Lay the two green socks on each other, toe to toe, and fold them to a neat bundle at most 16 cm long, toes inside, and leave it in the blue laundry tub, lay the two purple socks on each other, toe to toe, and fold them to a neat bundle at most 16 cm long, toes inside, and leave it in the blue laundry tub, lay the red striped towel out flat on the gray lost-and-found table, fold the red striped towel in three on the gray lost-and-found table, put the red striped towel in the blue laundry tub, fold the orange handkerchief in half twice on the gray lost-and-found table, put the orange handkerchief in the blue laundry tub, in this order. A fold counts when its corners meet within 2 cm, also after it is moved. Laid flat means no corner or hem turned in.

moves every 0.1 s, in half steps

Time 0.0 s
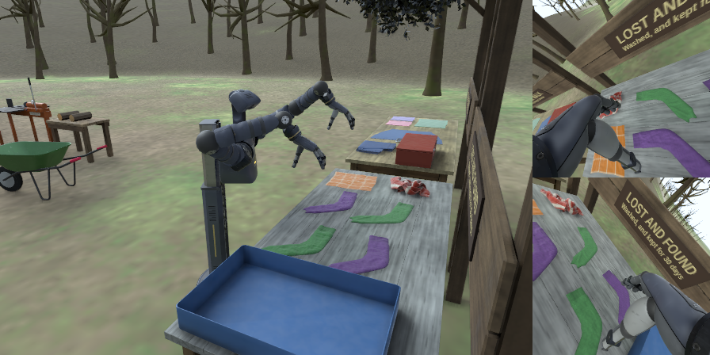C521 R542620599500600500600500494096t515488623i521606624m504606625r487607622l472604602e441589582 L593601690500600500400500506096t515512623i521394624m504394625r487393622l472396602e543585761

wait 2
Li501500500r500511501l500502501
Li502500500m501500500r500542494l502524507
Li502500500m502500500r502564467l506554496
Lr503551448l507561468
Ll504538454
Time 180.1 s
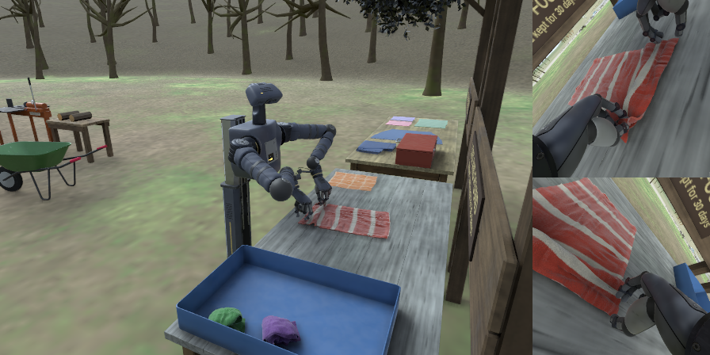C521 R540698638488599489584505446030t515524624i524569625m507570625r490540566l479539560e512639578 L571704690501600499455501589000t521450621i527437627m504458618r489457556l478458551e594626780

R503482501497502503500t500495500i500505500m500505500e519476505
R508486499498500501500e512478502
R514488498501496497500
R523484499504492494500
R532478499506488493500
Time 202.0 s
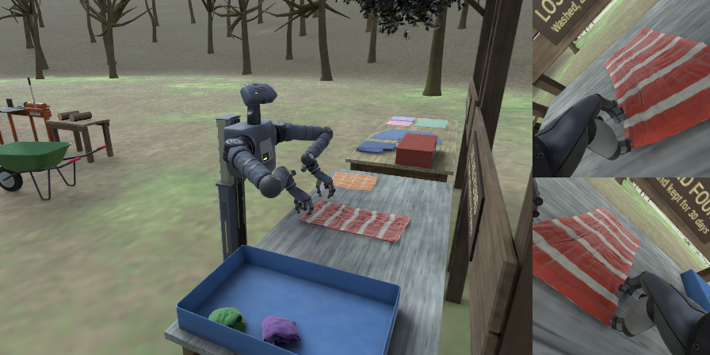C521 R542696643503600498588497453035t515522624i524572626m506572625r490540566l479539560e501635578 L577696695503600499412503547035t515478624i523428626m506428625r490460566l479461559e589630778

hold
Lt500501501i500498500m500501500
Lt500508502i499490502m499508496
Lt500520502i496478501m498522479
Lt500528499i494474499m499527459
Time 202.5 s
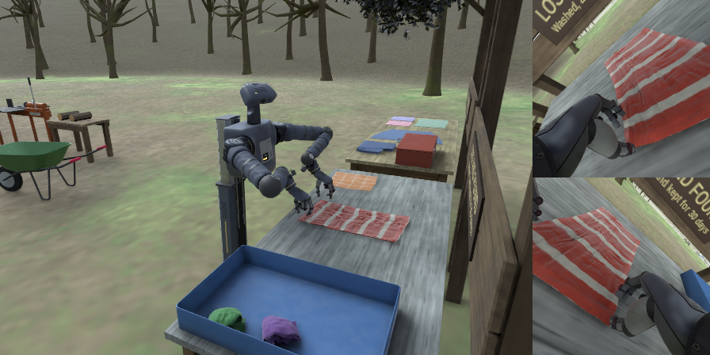C521 R542696643503600498588496453035t515522624i524572626m506572625r490540566l479539560e501635578 L577696695503600498412504547048t515492627i521412628m504445612r490460566l479461559e589630778

Lt500525497i494477496m501519460
Li495487496
Lm501500488
hold
hold
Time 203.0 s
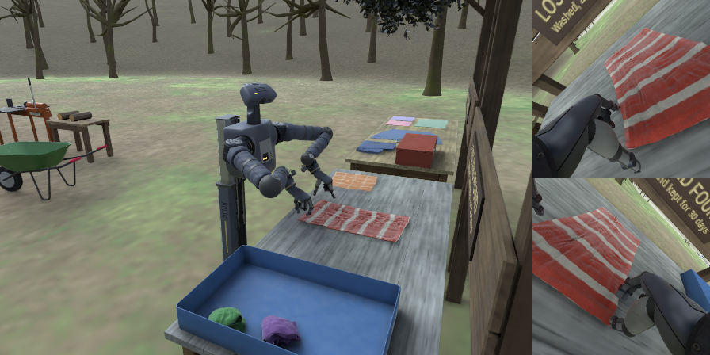C521 R542696643503600498588496453035t515522624i524572626m506572625r490540566l479539560e501635578 L577696695503600498412504547069t515512623i515398625m506456575r490460566l479461559e589630778

Rt500499500i500502500 Lm500500499
Rt500492501i498510502m499491494
Rt500480501i496522501m499476477
Rt500472500i495528499m499475462
Rt500474497i496522497m499484462
Ri497513497m500493476
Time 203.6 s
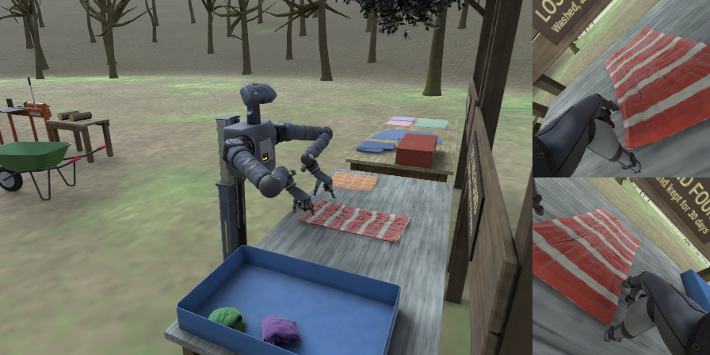C521 R542696643503600498588496453063t515495625i520601626m505545588r490540566l479539560e501635578 L577696695503600498412504547069t515512623i515398625m506457575r490460566l479461559e589630778

Ri495505498m501497490
Rm501499494
Rm501500495
Rm500501496
hold
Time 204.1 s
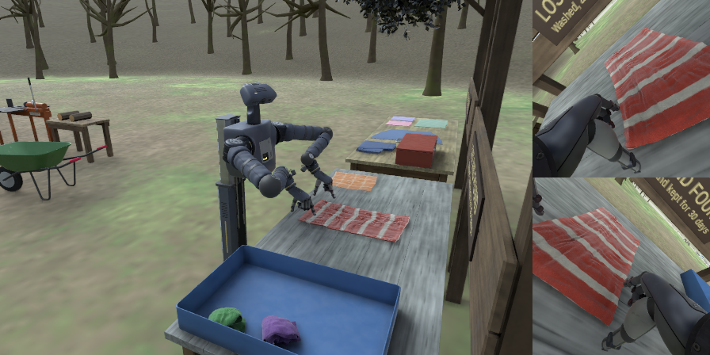C521 R542696643503600498588496453072t515488623i515606624m506543574r490540566l479539560e501635578 L577696695503600498412504547069t515512623i515398625m506457575r490460566l479461559e589630778

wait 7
Rt500502501i500499500 Li500501500
Rt500515502i500491502 Lt500492501i500509500
R498502501t500518502i500489502 L498502501t500489501i500511500
R498504501500502500500i500484501 L498504501500502500500t500485501
R498506501t500510500i500488500 L496504502t500488500i500510499
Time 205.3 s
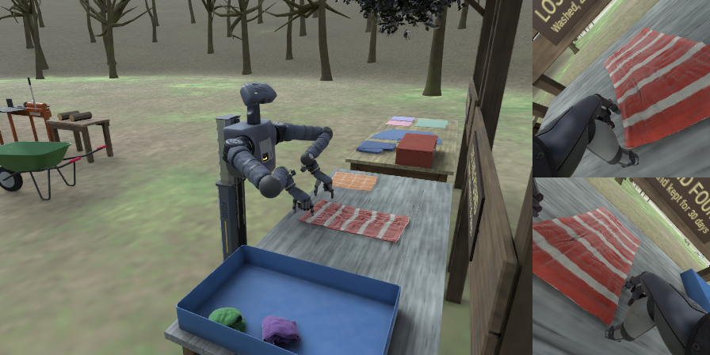C521 R542696644503600498588496452049t515504625i515593626m506544574r490540566l479539560e501636578 L576696695503600498412504548052t515501624i515410625m506457575r490460566l479461559e588630779

R498504501500502500500t500510500i500490500 L499504503500502500500t500488500i500512500
R498504501t500512500i500489500 L499504503t500487500i500513500
R498504501t500511500i500488500 L497506503t500488500i500512500
R498504501500502500500t500509500i500489500 L496506502500502500500t500489500i500505500
R498504501t501508499i501491499m500500499r500500499l500501499 L498504501t500497500i500501500
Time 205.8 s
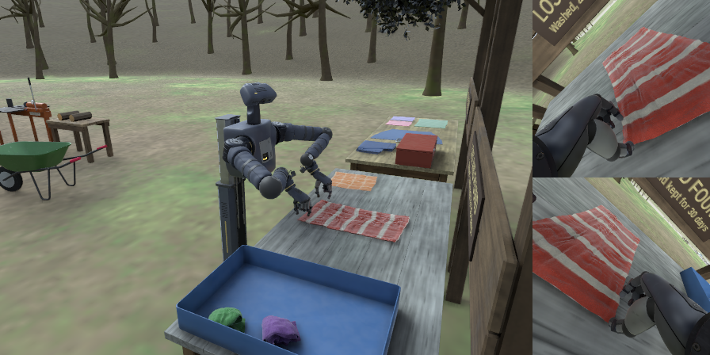C521 R541697644503600498587496451025t515519625i515575626m506543574r490540566l479539560e502637579 L576698696503600498413504549026t515482624i515426625m506457575r490460566l479461559e588631779

R498504501t500500499i500497500m500500501r500500501l500501500 L498502501t501493499i501510499m500500498r500500499l500500499
R498504501500502500500t501506498i501491498m501500500r500501500 L498504501500502500500t500499500i500502500m500500499r500499500l500500501
R500504500t501517496i502481496m500500498r500501498l501500498 L496504502t501491499i501509499r500500499l500500499
R500504500t500503500i500496500m500501500r500500499l501500500 L497504503500502500500t500500501i500497500m500500501r500500501l500500501
R498504501500502500500t500494502i499508502m500500501r500499501 L499504503t500501500
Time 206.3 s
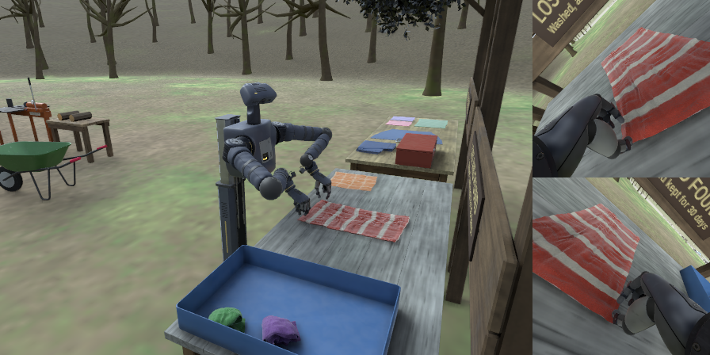C521 R541699644503600498586496450003t516533622i517559623m506544572r490541564l479539558e502638579 L575699696503600498414504550015t516475624i516433625m506457574r490460566l479461559e588631780

R498504501t499489502r500500502 L498504501i499495501
R499504503500502500500r500500501 L498504501500502500500
R499506503 L498504501
R498504501500502500500t500499500 L499504503
R498504501 L496504502500502500500r500500499
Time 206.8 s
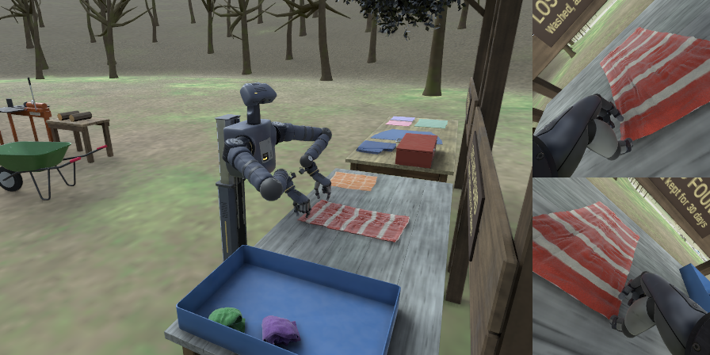C521 R541700644503600498585496448020t515522624i515571626m506543574r490540566l479540559e502640580 L575700697503600498414504551021t515478624i515428626m506457574r490460567l478461560e587632781

R498504501 L496504502
R498504501499502498500 L498504501500502500500
R498504501 L498504501
R498504501500502500500 L499504503499502498500
R498504501 L497504503
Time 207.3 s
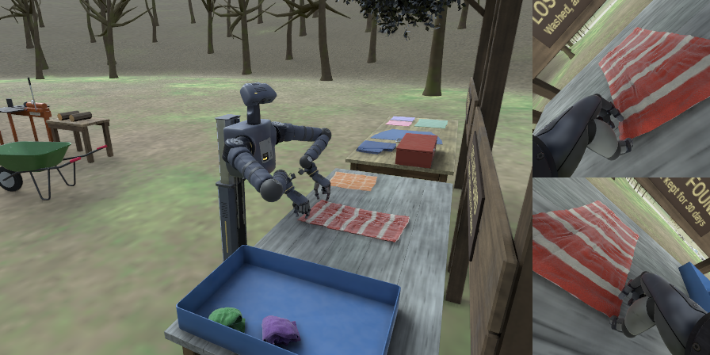C521 R540701644504600498585496447021t515521624i515572626m506543574r490540566l479540559e502641581 L574701697504600498415504553021t515479624i515428626m506457574r490460566l478461560e587632781

R498508501 L496508502
R500512500 L498512501500502500500
R500508500
hold
L500500500
hold
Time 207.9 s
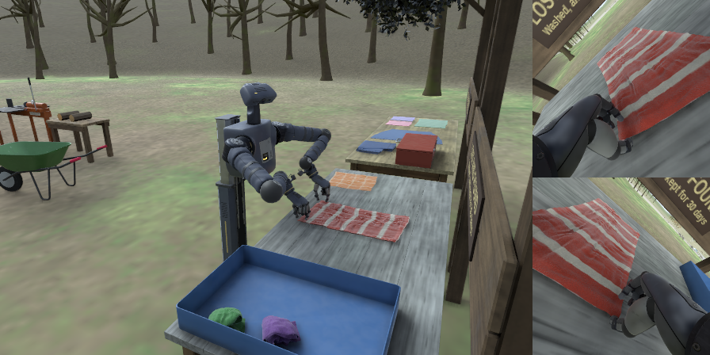C521 R540703645504600498584496447021t515521624i515572626m506543574r490540566l479540559e502642581 L574703697504600498416504554021t515479624i515428626m506457574r490460566l478461560e586633781

R500502500 L500502500
R500508500 L500510500
R500516500 L498516501
R500516500e503502503 L500514500
R500510500t500504500i499495499 L502510499t500496500i500506499
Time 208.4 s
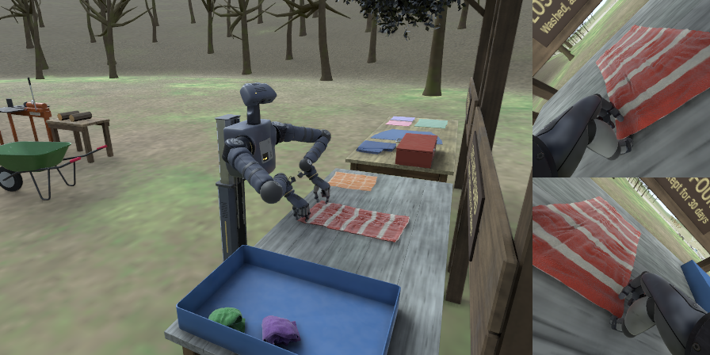C521 R540706645504600498584496447021t515522624i515571626m506543574r490540566l479540559e502643581 L574706697504600498416505554021t515479624i515428626m506457574r490460566l478461560e586635781

R502504499t500505500i499494499
Ri500494500 L504504498i500506500
R505504496t500504500 L506504498t500496500i500504500
R507504495t500504500i500495500 L507504495t500496500i500504500
R507504495t500504500i500495500 L507504497t500496500i500505500
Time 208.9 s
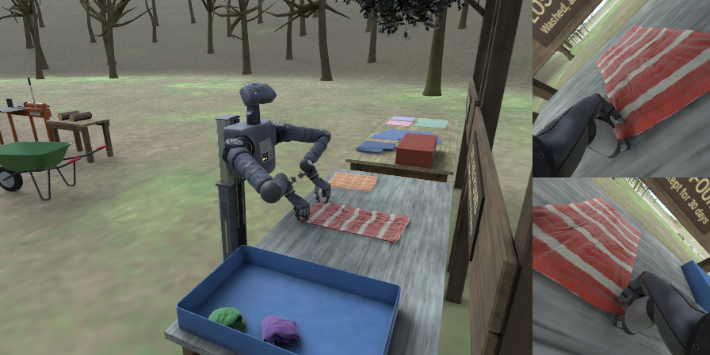C521 R541706644504600498584496447012t515527624i515564625m506543574r490540566l479540559e502642581 L575706697504600498416504554014t515475624i515436625m506457574r490460566l478461560e586635781

R505504496t500504500i501495500 L507504497t500495500e505492496
R506504498t500504500i501495500 L507504497t500495500i500504500e504494494
R506504498t500504500i501495500 L506504498t500495500i501504500
R506504498t500504500i500495500 L506504498t500495500i500504500
R506504498t500504500i500495500 L507506497t500495500i500504500
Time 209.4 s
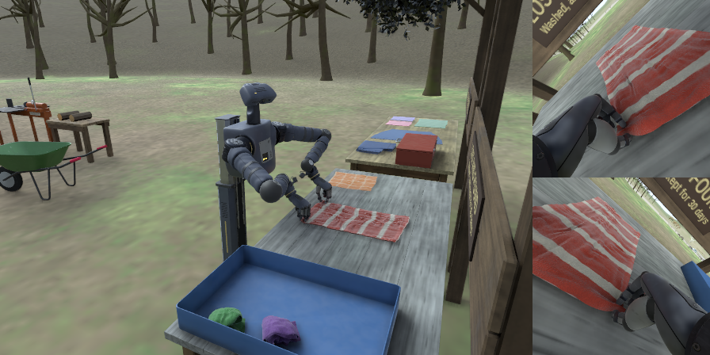C521 R543706643504600498584495446002t515533624i516557625m506543574r490540566l479540559e502642581 L576706696504600498416505554004t515469625i516442625m506457574r490460566l478461560e587634780

R506504498t500504500i501495500 L507504497t500495500i500504500
R506504498t500505500i501495500 L507506497t500494500i500504501
R506506498t500505500i501495500 Lt500494500i501504501
R506506498t500507499i501495499 L506506498t500493499i501504499
Rt500504499 Lt500491499i501506498
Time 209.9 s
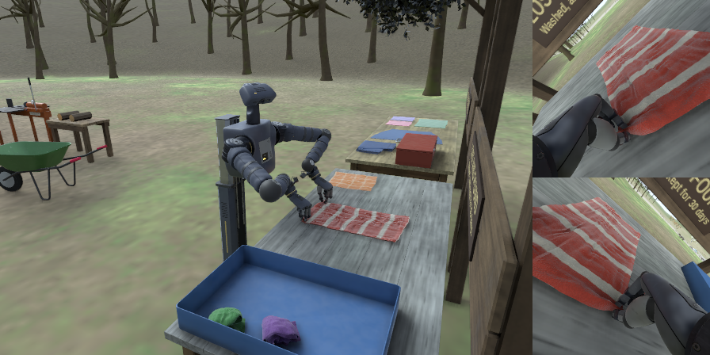C521 R544706643504600498584496447000t515534626i517551626m506543574r490540566l479540559e502641580 L577705695504600498416505554000t515466626i517447626m506457574r490460566l478461560e587633780

R503504497t501519494i502484494m500500499r500500499l500500499 L504506498t500490499
R505500496t503533486i505471485m500500497r500500497l500500497 L506500498t500494499i500501500
R508492494501502502500t505543478i508462476 L511492495501500502500t502479493i503516494m500500498r500500499l500500498
R514480492t505543477m500500497r500500497 L514480492t504466484i506531484m500500497r500500497l501500497
R514472492501500502500m500500497r500500497l501500498 L513472490501500502500t506457476i508540475m500500497
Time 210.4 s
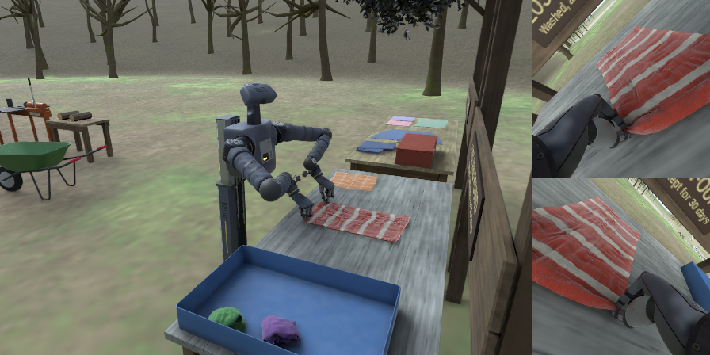C521 R546703641503600498584497446000t515535625i517550625m506543571r490540563l479540556e502640580 L580703694503600498416503554000t516463626i518448626m506457572r490460564l479461558e587632780

R511474495m500500497l501501498 L509474492m500500497r500500497l501499497
R509480496501500502500i508462475m500500497r500500497l500501498 L508482494501500502500m500500497r500500497
Rm500500497r500500497l500500498 L506492498m500500497l501500498
Rm500500497l500500498e501492497 Lm500500497r500500497l500500498
Rm500500497r500501497l500501498 Lm500500497l500500498
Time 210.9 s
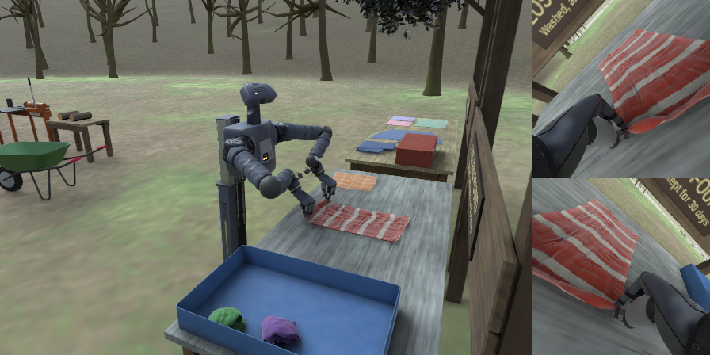C521 R547699641502600499584498446000t515536625i517551625m506544566r490540559l479540553e502636579 L581699693502600499416502554000t515462625i517448626m506456568r490460560l479461555e588629780

Rm500500497l500501498 Lm500500497r500499497l500500498
Rm500501498 Lm500500497l500499498
Rr499501499l500501499
R503496497m500501499 L504496498m500499498r499499498
R512488493r500502499 L510488493l500499499
R524476485 L522476486m500499499r500499499
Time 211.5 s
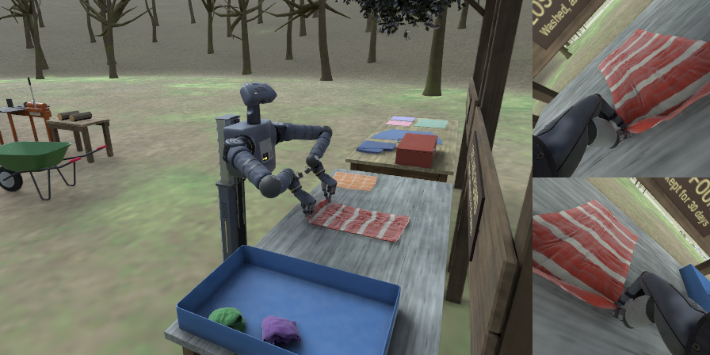C521 R548698640502600499584498446000t515536625i517551625m506545563r490542556l478542551e502635578 L582698692502600499416502554000t515462625i517448626m506456563r490459557l478459552e588628780

R535464481 L534466479r500498499l500499499
R545460474e498462490 L545460472e509468485
R553460471e499462492 L550460470e510466483
R556466468e498472494 L556466468
R559476466e498478494 L559476464
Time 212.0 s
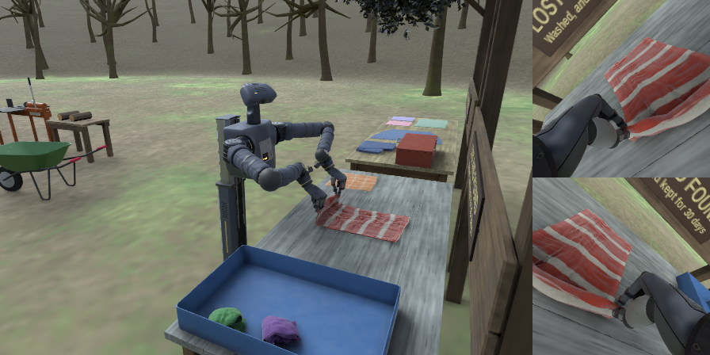C521 R561688633502600499584498446000t515536625i517551625m506545563r490543556l478542551e501627577 L595688685501600499416502554000t515462625i517448626m506455563r490457556l478458551e590621776

R563486464e505484502 L560488463
R565498464e509494505 L562498463
R563510464e509502505 L562508463
R561518465e512506508 L562516463
R559528466e515510511 L559528464
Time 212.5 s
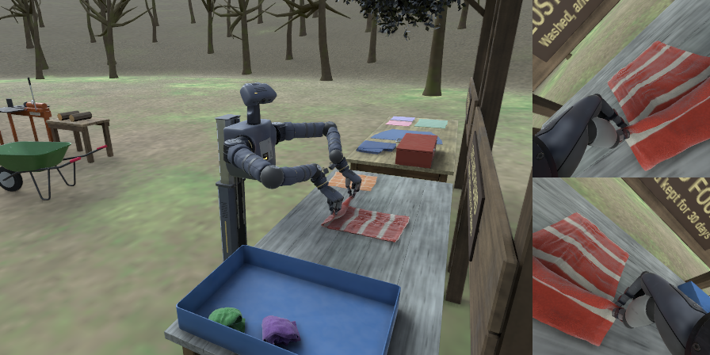C521 R579689623501600499584498446000t515536625i517551625m506545563r490543556l478542551e503625578 L612689674501600499416502554000t515462625i517448626m506455563r490457556l478458551e593620767

R557536469 L554536468
R551542472 L548542471
R545546474 L543546473
R535542481 L534540479
R521530489 L523530488
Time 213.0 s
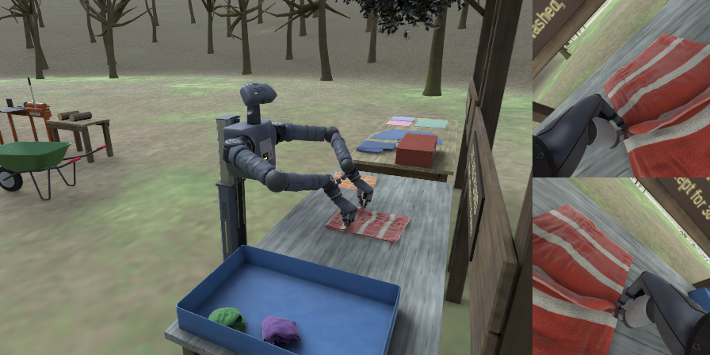C521 R592699616501600499584498446000t515536625i517551625m506545563r490543556l478542551e508631582 L624699667501600499416501554000t515462625i517448626m506455563r490457556l478458551e595626757

R510518493 L511516495
L502506499
L500500500
hold
hold
hold
